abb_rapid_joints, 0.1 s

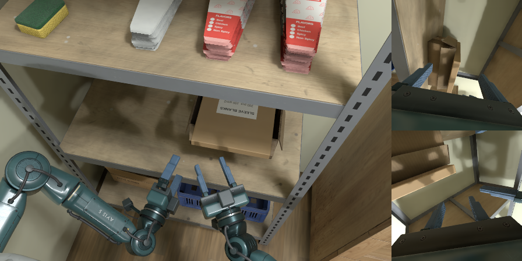R joints 59 65 -84 123 -59 -34 -51, 518 -151 187, 83 53 16, -54 84 3, 56. L joints 93 2 -123 107 -4 -95 33, 513 -59 132, 98 -17 -1, 1 0 100, 110. Torso joints 82. Camera 162 -209 922, 52 14 -84, 22 -97 -2
T_ROB_R: MoveAbsJ [59.2,65.2,-83.7,122.8,-59.4,-33.6,-51.0], vmax, fine, tool0;
T_ROB_R: g_MoveTo 56.0;
T_ROB_L: MoveAbsJ [93.0,2.0,-123.4,107.2,-3.8,-95.3,32.9], vmax, fine, tool0;
T_ROB_L: g_MoveTo 110.0;
Set_torso [81.8];

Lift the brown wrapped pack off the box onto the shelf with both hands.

T_ROB_R: MoveAbsJ [51.7,60.8,-77.6,124.1,-52.5,-48.9,-35.6], vmax, fine, tool0;
